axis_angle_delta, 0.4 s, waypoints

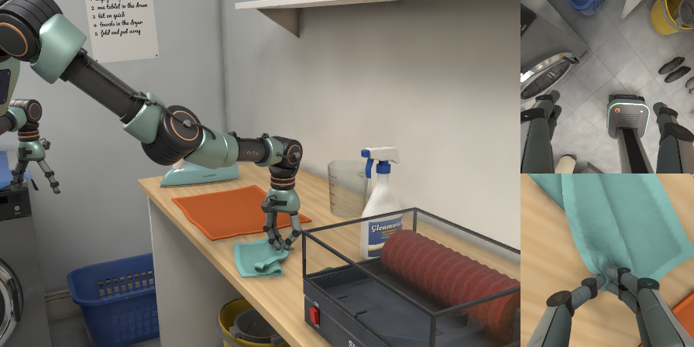R 483 -565 820, 0 3 -100, 21 98 3, 0, tips 0 -11 146, 12 4 147, -12 5 147. L 544 238 889, 0 0 -100, 0 -100 0, 126, tips 0 75 145, 12 -74 147, -12 -74 147. Camera -739 -962 1352, 91 33 -26, 34 -94 -3

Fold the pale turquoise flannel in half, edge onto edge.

right position: -0.1 2.2 4.4; rotation: -0.39 0.19 -0.90 2.9; thumb: 0.0 0.7 -0.3; index: 0.0 -0.6 -0.2; middle: 0.0 -0.5 -0.2
left position: 0.1 -0.1 0.0
